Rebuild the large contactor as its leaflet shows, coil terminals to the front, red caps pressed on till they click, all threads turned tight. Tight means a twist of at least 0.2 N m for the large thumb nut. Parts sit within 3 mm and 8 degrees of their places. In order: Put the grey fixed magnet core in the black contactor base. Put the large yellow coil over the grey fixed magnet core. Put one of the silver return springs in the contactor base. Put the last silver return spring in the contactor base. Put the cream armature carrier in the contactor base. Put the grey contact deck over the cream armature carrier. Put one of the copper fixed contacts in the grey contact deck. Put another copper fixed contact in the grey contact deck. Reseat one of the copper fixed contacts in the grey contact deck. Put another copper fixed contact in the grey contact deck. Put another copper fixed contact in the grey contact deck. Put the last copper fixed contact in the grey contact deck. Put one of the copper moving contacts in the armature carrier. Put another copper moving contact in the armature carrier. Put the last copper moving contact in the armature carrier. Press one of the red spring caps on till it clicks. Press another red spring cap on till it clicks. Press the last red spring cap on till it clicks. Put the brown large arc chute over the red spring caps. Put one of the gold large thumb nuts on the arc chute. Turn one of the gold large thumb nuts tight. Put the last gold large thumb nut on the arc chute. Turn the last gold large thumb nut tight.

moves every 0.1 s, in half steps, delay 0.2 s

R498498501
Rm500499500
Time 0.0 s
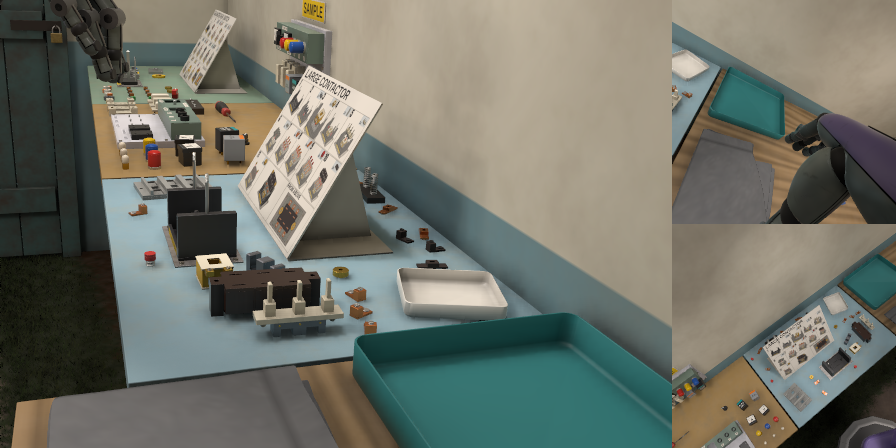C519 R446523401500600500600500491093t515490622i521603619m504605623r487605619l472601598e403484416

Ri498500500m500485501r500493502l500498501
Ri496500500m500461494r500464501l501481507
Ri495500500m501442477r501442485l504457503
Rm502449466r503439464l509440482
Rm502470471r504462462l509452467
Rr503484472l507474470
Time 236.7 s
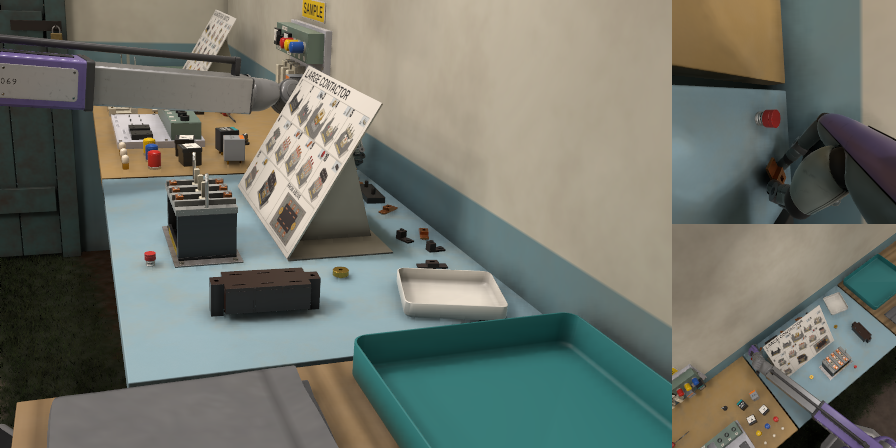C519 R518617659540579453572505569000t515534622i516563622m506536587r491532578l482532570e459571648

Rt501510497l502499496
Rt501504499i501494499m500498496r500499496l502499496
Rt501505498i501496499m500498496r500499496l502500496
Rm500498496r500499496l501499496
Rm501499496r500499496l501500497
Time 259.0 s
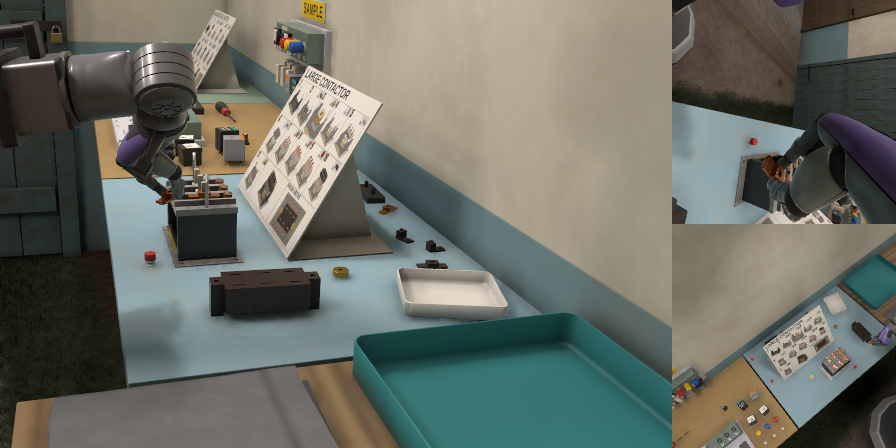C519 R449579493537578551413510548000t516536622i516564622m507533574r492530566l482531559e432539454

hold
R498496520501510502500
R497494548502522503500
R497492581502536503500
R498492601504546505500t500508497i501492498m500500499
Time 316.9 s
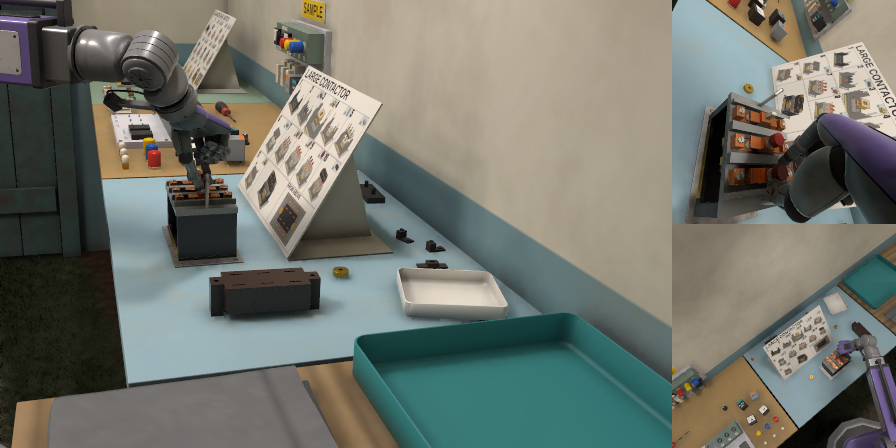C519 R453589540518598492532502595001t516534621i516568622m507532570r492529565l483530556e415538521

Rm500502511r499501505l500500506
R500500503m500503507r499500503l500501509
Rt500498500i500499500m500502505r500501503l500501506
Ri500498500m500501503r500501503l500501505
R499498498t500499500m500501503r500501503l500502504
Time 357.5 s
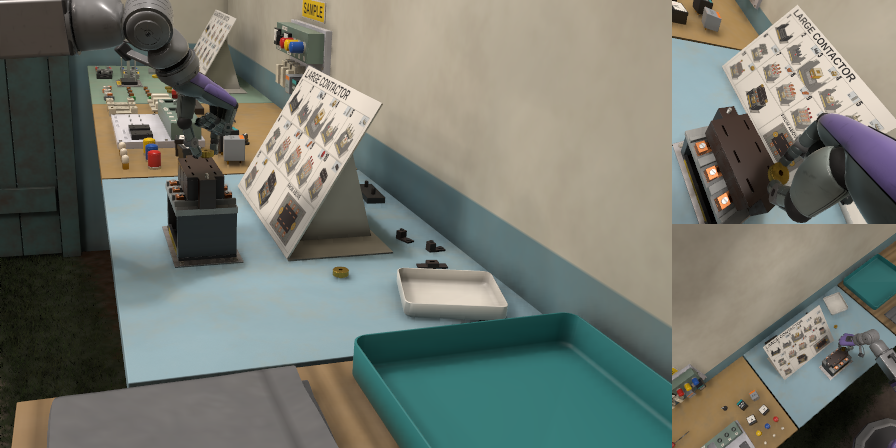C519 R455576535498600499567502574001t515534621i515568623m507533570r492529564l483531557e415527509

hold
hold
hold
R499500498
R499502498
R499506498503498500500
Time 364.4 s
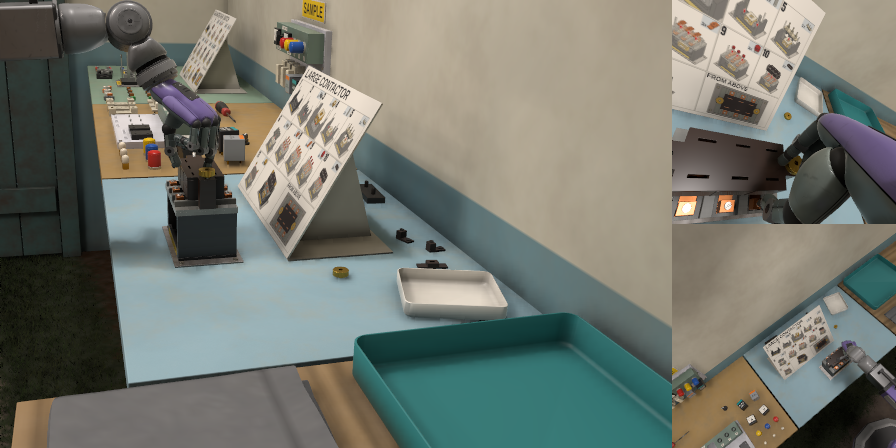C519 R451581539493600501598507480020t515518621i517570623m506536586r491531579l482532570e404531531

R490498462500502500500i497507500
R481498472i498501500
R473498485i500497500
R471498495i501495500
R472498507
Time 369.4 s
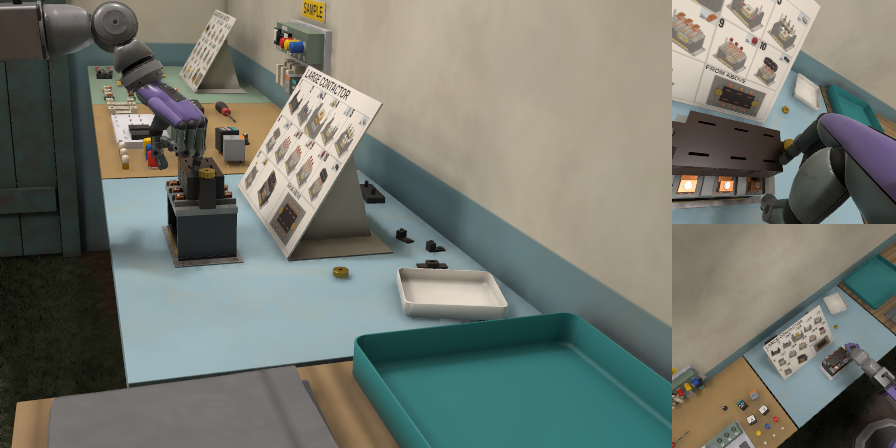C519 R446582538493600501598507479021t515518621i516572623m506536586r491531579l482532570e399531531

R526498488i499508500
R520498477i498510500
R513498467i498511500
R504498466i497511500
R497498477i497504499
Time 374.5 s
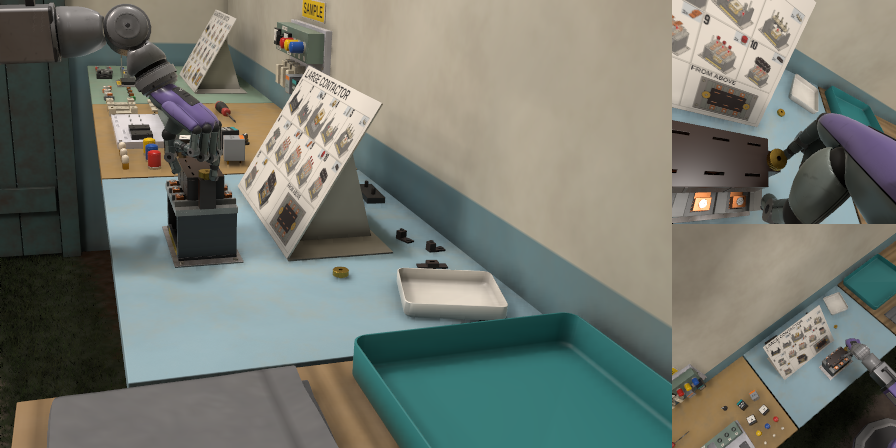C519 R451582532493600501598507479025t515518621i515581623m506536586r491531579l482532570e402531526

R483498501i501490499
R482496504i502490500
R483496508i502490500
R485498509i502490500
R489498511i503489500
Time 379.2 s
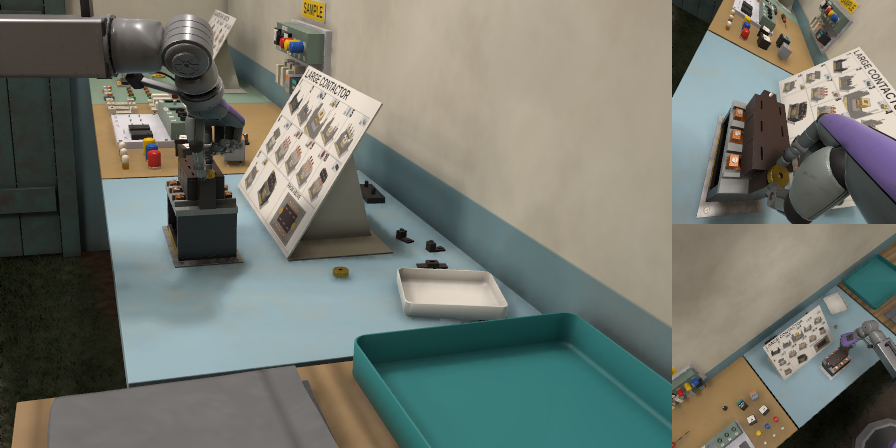C519 R456582534499600497521503598004t516531621i516565622m506534582r492530574l483531566e429532505

Rm501499496r500499496l501499496
Rt504525490i501476492m501499496r500499496l501500496
Rt505528487i503473490m500499496r500499496
R505498496500502500500t506530486i505470489m500499496r500499496
R505498496500514500500t505530485i505469488m500500497r500500496l500501499
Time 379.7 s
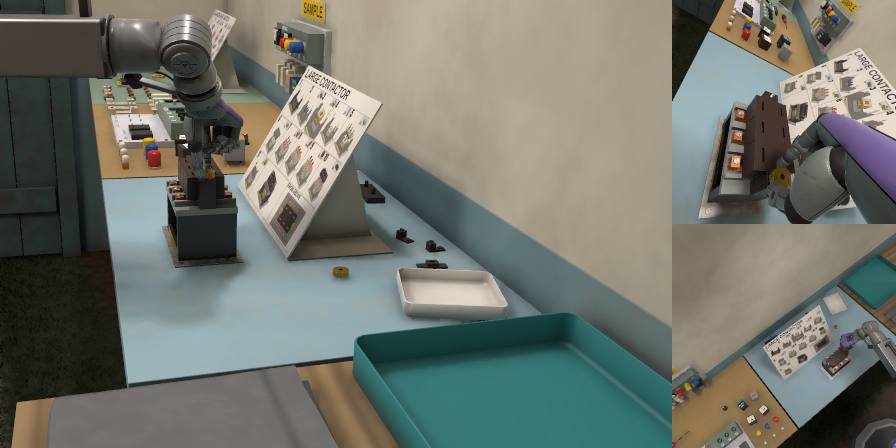C519 R455582534499600497520503598002t515531621i516564622m507532576r492528569l484530559e429532505

R505498496500528500500m500500497
R504498495500538500500t503530485
R505498494499542498500m500501498r500501498
R505498494499544498500
R506498495499544498500
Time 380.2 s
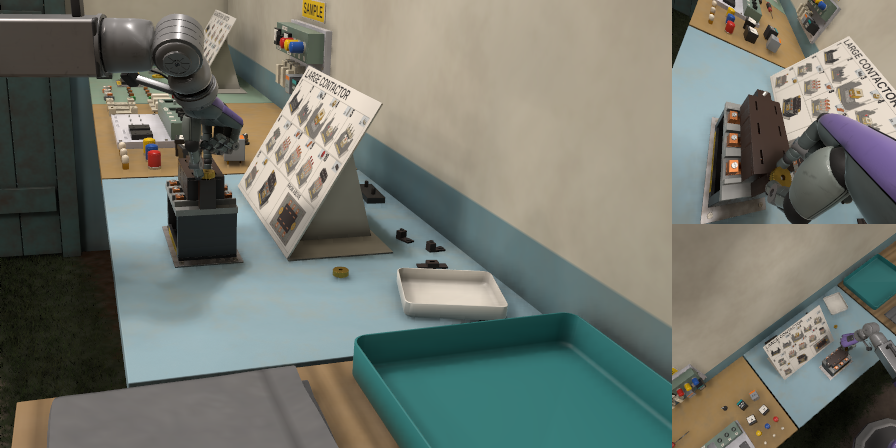C519 R455582534498600498534503594000t517532621i516563622m507532572r492528565l483531557e425532505

R506498495499542498500
R505498494499542498500
R505498494499542498500
R505498491499542498500
R505498491499544498500t507530485i504470487m500500499r500500498
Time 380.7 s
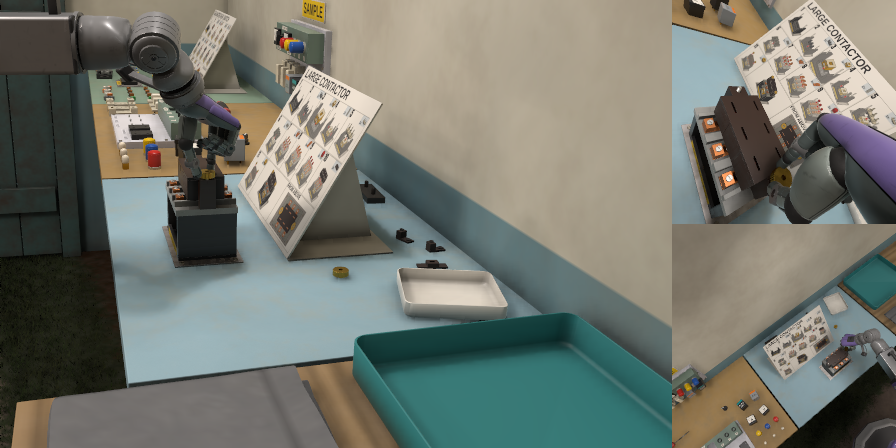C519 R455582534497600498567504574000t514532621i517563622m507532570r492529565l483531557e415532509

R505498491499544498500
R505498491499544498500
R505498491499542498500t510530485
R504498489499534498500
R506498488499526498500t513530484
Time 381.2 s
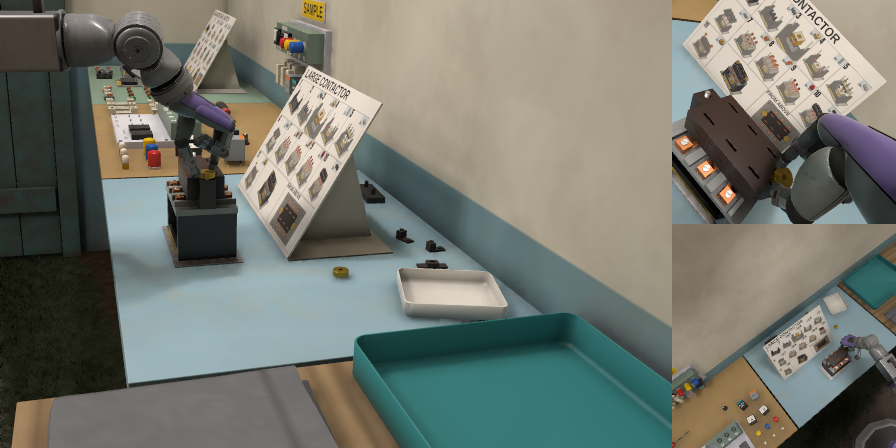C519 R455582535497600499588503547000t511532620i519562622m507532570r492529564l483531557e409532514

R504498489497518500500
R504498489497516500500
R503498488499516498500
R500498497500498500500
Rt512531484
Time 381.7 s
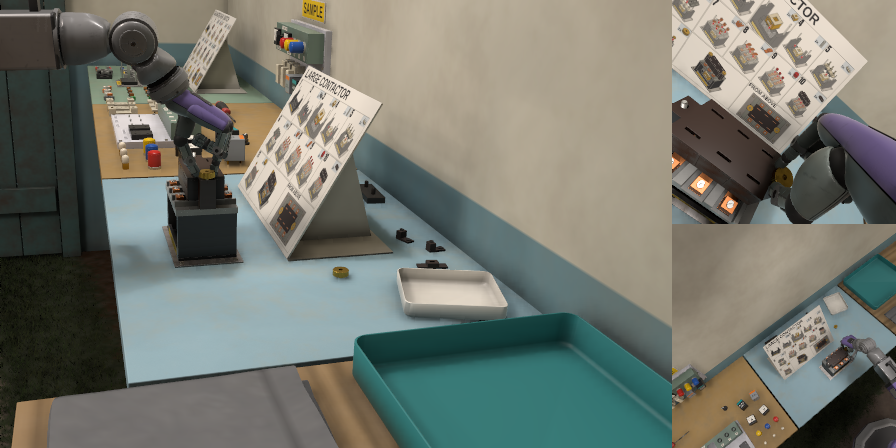C519 R455582535497600500595503531000t513532621i519561622m507532570r492529564l483531557e407532517

hold
Rt496518491i504471487
Rt494509496
R498496497500500500500
R498498497t496513493i506468484
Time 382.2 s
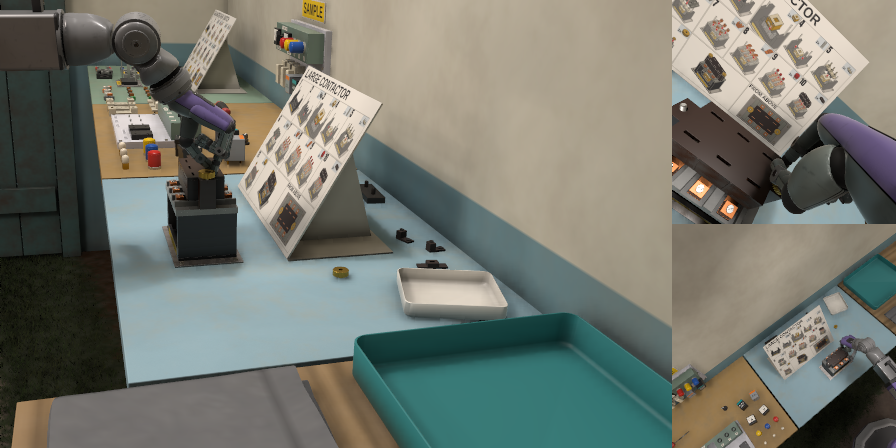C519 R456583536496600500594503533000t524552613i517558621m507532570r492529564l483531557e408532517

Rt496515493
hold
R499498498500500500500t496516492i506468484
Rt496516491
Rt496517490i506468483
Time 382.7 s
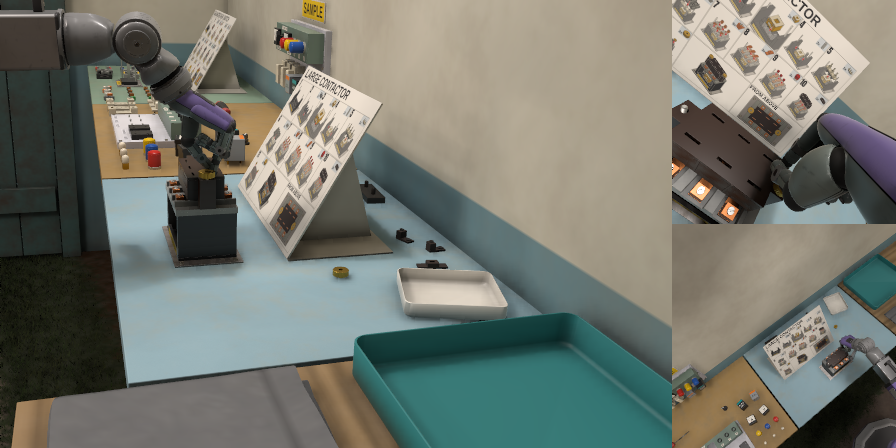C519 R456583536496600500594504533000t524552615i517557621m507532570r492529564l483531557e409532518

Rt497518489
Rt497517488
R499498498
Rt496516488i505470484
Rt496515488i505471484
Rt497515488i505472484
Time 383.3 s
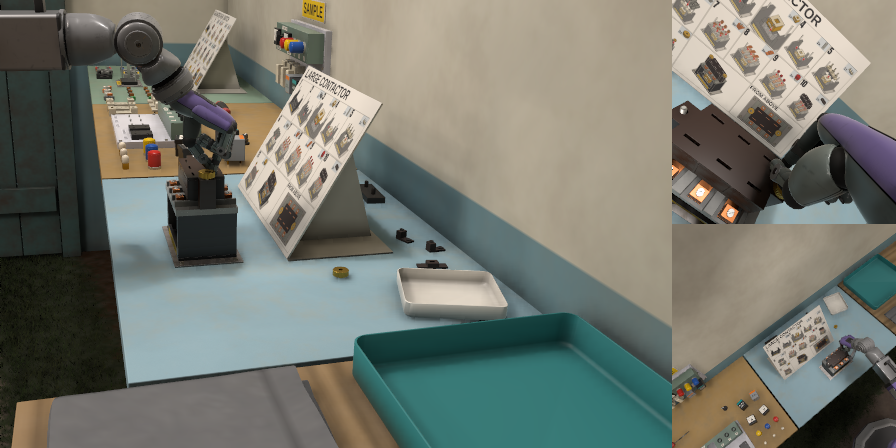C519 R457583537496600500594504533000t526552615i517554621m507532570r492529564l483531557e409533518

Rt498514489i504473485
Rt497508492i502480490m500500503r499500500l500500502
Rt494490501i498499500m500502508r499501506l501499505
Rt492474505i496515503m499503515l500499510
Rt494473505i495519503m499503513r499502511l500500508
R498498497t495480504i497518502m499502509
Rt495488503i498516501r500501503l500501503
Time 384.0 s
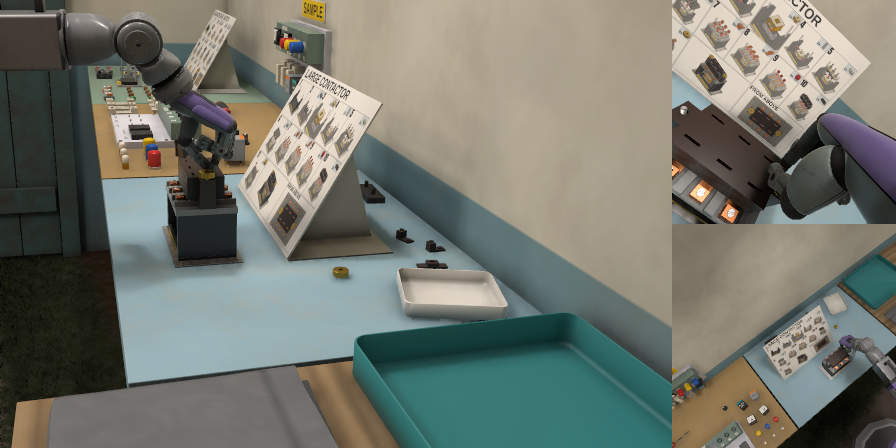C519 R456583537496600500594504533000t522536616i516559622m507534581r492529571l483530563e409532518

R499500498t496496502r500501502l499502505
Rt497499502
Rt499502501i500502500l500501502
Ri500499500l500500502
R496492488499474498500i500498500
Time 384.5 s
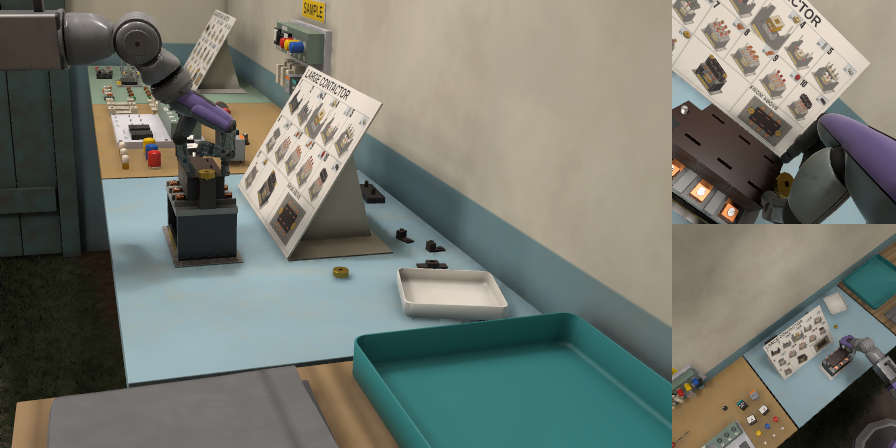C519 R456583537496600500594503533021t517520621i514576623m506536587r491531578l482532569e409532518

R493484475498438497500t499501500i500497500
R493482472498410497500
R496488482500400497500t499501501
R498496494503398500500
R499498498501400502500
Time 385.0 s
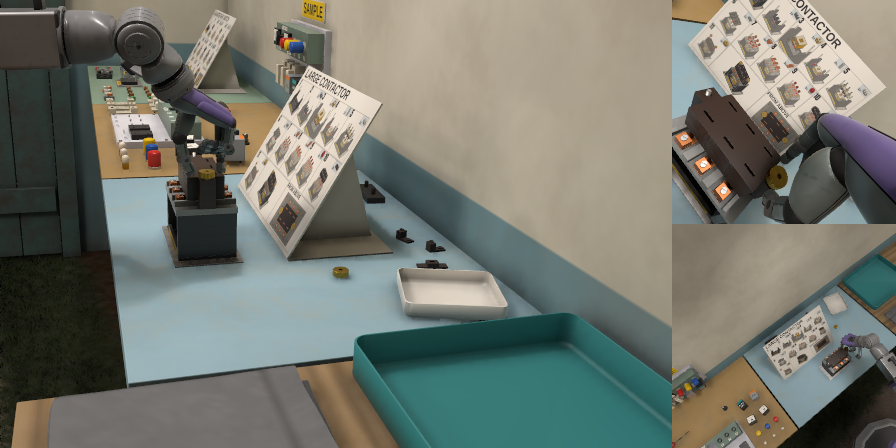C519 R455580533498600497572503569017t515523621i514574623m506536587r491531579l482532571e416530508

R499498498501426502500t500501500
hold
R499498498501490502500
hold
hold
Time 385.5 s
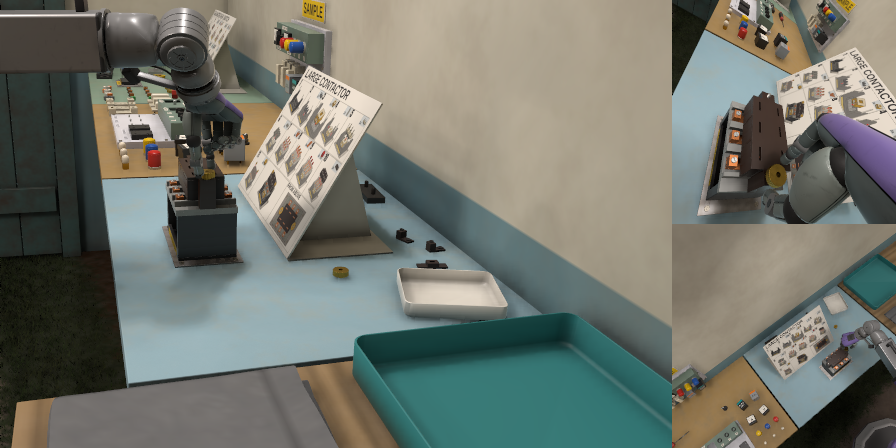C519 R455580533500600497521503598016t515524622i514573623m506536587r491531579l482532571e428530504

R498506501
R501512504501500502500t500501500i500496500
R502510503t500504500i500493499
hold
Rt500504500
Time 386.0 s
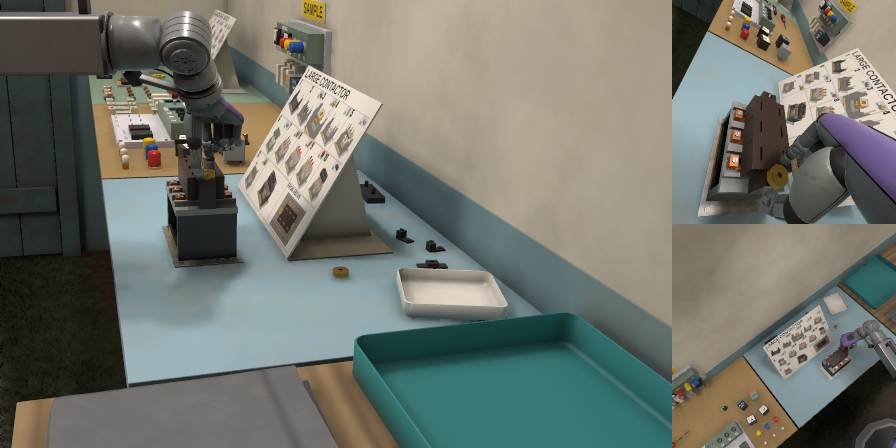C519 R456582534499600497521503598015t515524622i514571623m506536587r491531579l482532571e429532505

R496498498t500504500i499502500
Rt500504500i499503500
Rt500504500
R499498498t499499500
Rt500501500i500504501
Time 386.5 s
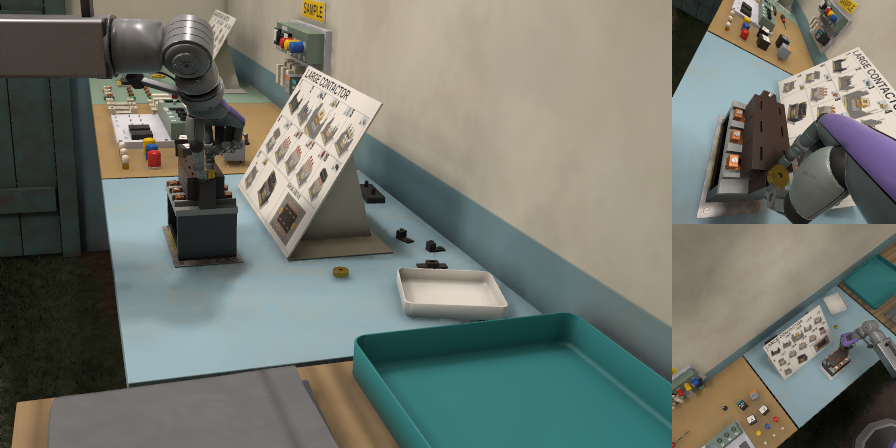C519 R456582534499600497521503598008t515529622i515569622m506536587r491531579l482532571e429532505

Rt501513496i501493500m500500498r500499497l501500499
Rt503525490i503479495m501498496r500499496l501499497
Rt504532485i505469490m501498496r500499496l502499496
Rm500498496r500499496l502499496
Rt503532484i505471489m500498496r500499496l502500496
Rm500498496r500499496l501499496
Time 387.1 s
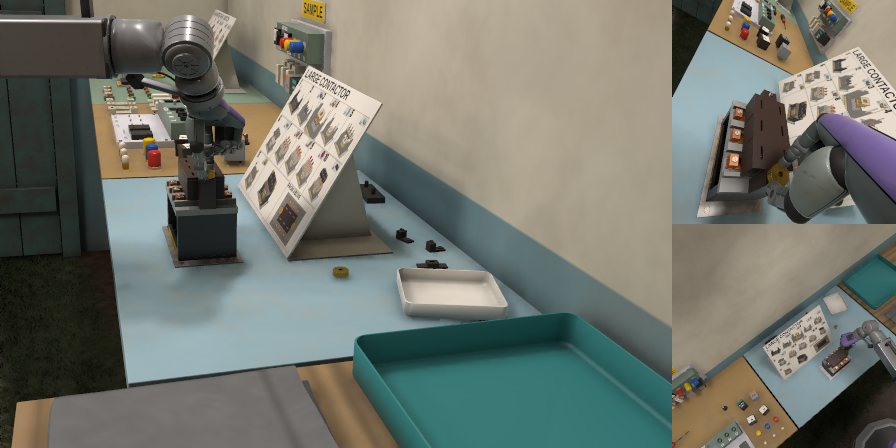C519 R456583534499600497521503598003t516532622i515565622m507534583r491530575l483531566e429532504

Rm500499496r500499496l501499496
R497498500500498500500m500499496r500499496l501499496
Rm500499496r500499496
Rm500499496r500499496
Rm500499496r500499496l500501499
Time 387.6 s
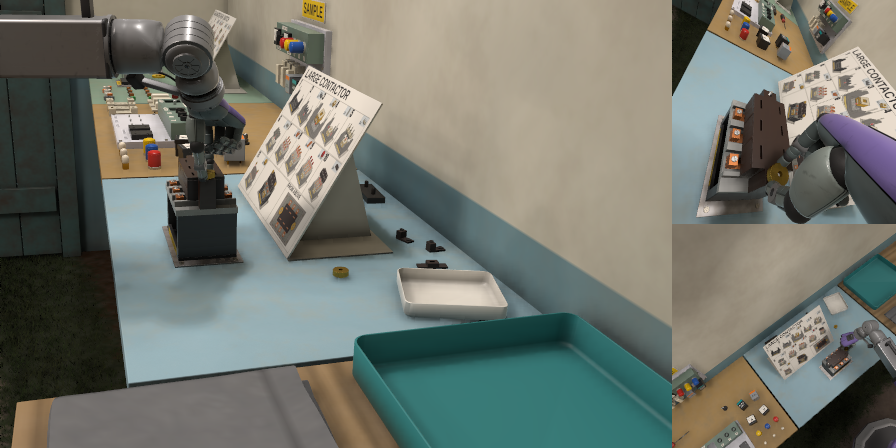C519 R456582533499600497521503598001t516532622i517565622m507532576r492529570l484530560e430532504

R496498501500508500500t503534483i504469488m500500497r500500496l500501499
R496498501500522500500
R497498500500534500500t503534482i504468487m500501498r500500497l500501499
R498498501500540500500
R498498501500540500500
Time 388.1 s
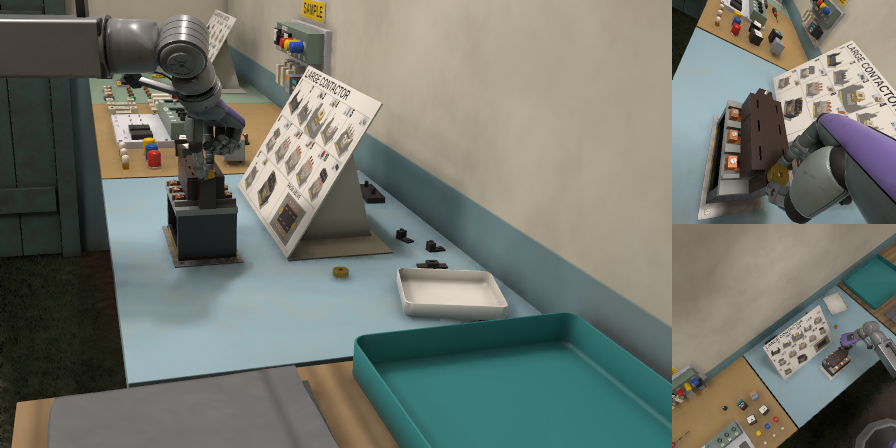C519 R456583533498600498533503594001t514533622i517565622m507532572r492528566l483531557e426532505

R498498501500536500500t507534482m500500498r500501497
R500498500499530498500
R500498500499528498500t511534482i503469488
R500498500499526498500
R500498500500526500500
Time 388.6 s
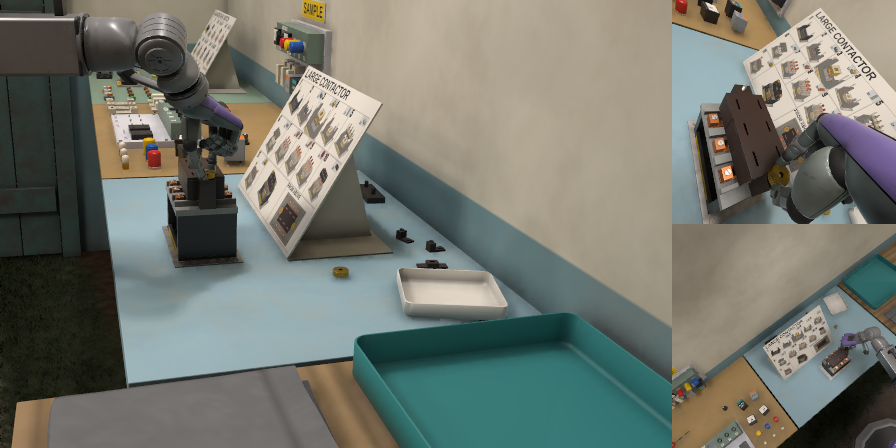C519 R456582534498600498559503581000t510533621i518564622m507532570r492529564l483531556e419532507

R500498497500526500500t515535481i504470488
R500498497499526498500
R502498496499524498500
R502498496499518498500
R500498497500514500500t519535481i504471489
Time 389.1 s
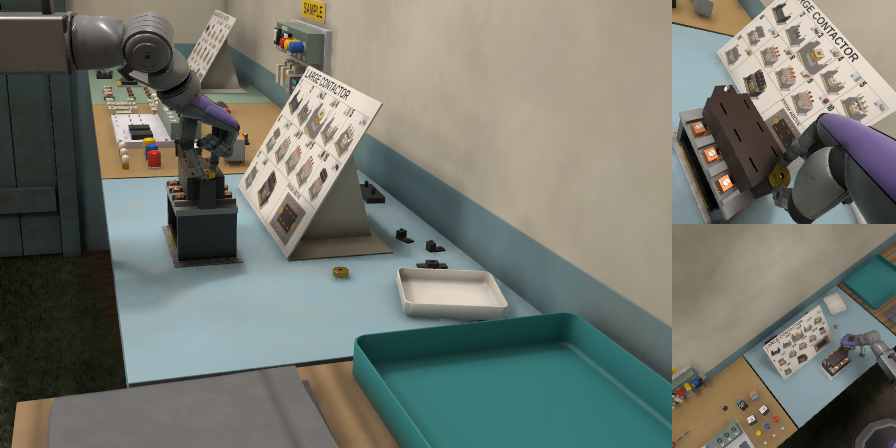C519 R456582534498600498574503568000t507533621i517564622m507532569r492529564l483531556e414532510

R499498498500500500500
Rt520536480
hold
hold
Rt521536479
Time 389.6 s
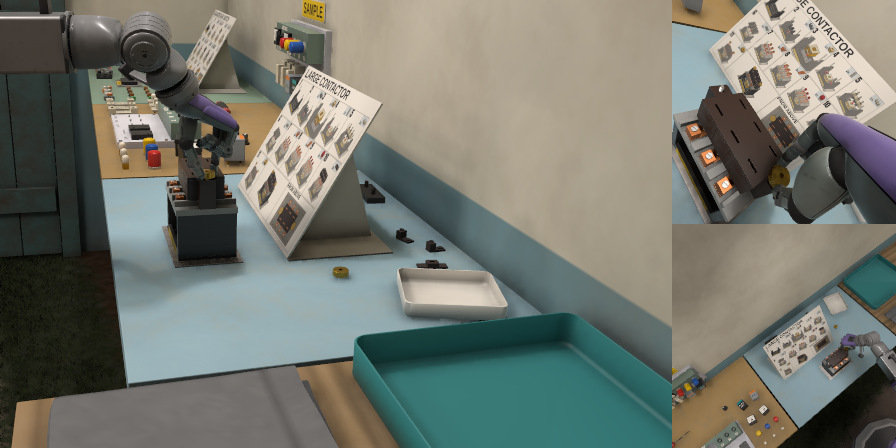C519 R456582534497600499575503566001t508533621i516565622m507532569r492529564l483531556e414532510

Rt518532484i503474491
Rt509514495i500489497r500500499
Rt499500500i502500500r500500501l500500501
Ri501500500r499500500l499500500
Rt501500500i501501500r500500499l500500499
Rt502500500r500500499l501500500
Rt502498499i501502500l501500500
Rt504494500i500507501m500500504r500500503l500500503
Rt507490500i499511501m500502509l500500504
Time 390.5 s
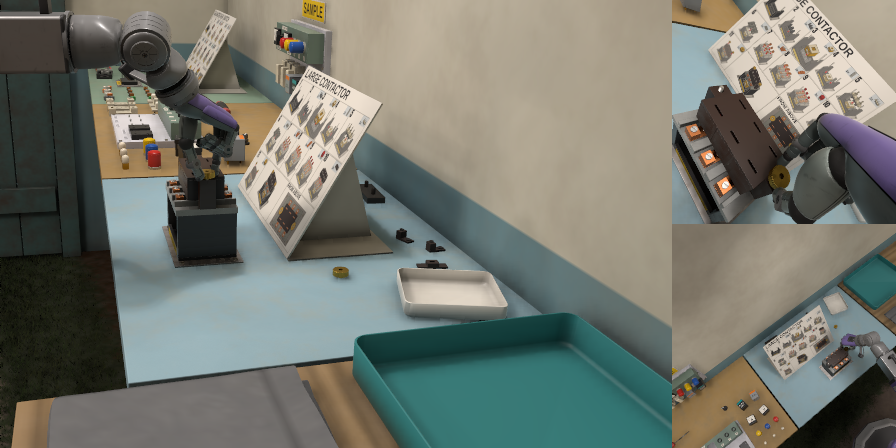C519 R456582534497600498575503566004t507530621i518566623m507532569r492529564l483531556e414532510

Rt506493501i498512500m500503510r499501509l500500507
Rt504497500i497510499m500502509l500501510
Ri497507499m500502508l500500505
Rt501501500m499502507r500501503l500500502
Ri500498500m499501503r500501503l500501502
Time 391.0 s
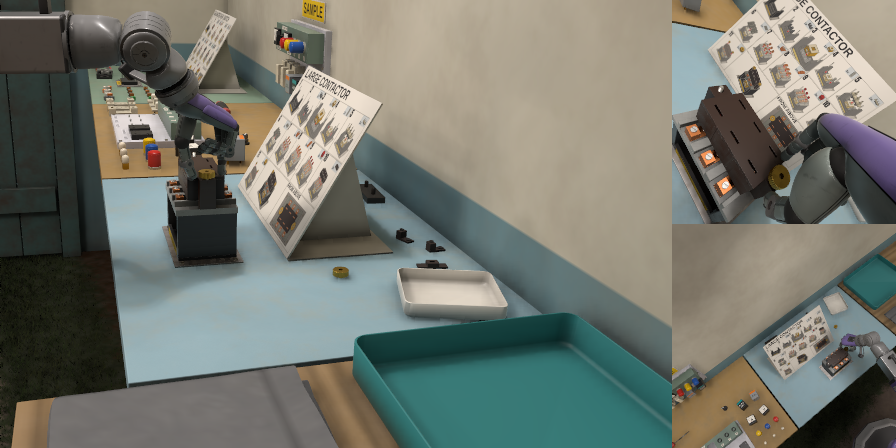C519 R456582534497600498575503566021t514522621i515581623m507535582r491530574l482531565e414532510

Ri501495500m500501502r500501503
Rr500501503l500501505
hold
hold
R498498497
Ri500498500
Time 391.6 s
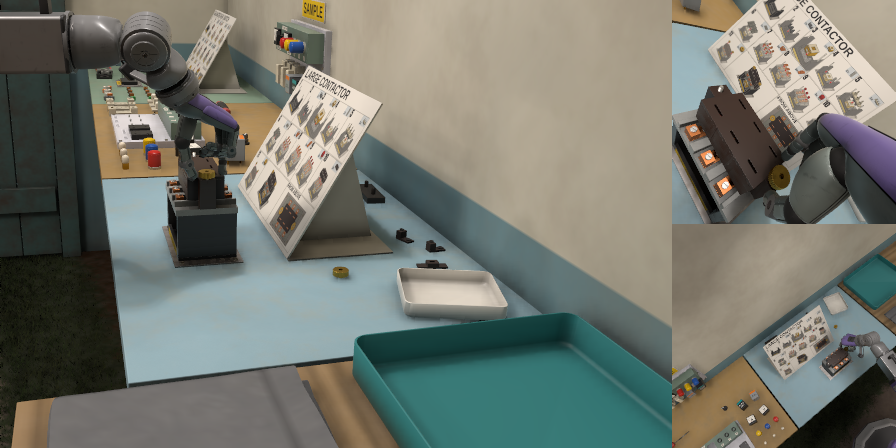C519 R456582534497600498575503566020t514523622i515578623m507536586r491531578l482532570e414532510

hold
Ri500497500
hold
Ri500496500
hold
hold
Ri500495500
hold
hold
hold
Ri501495500
hold
Ri501494500
hold
hold
hold
hold
Ri501494500
Ri501493500
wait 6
Ri501493500
hold
hold
hold
Ri501493500
hold
hold
Ri501493500
hold
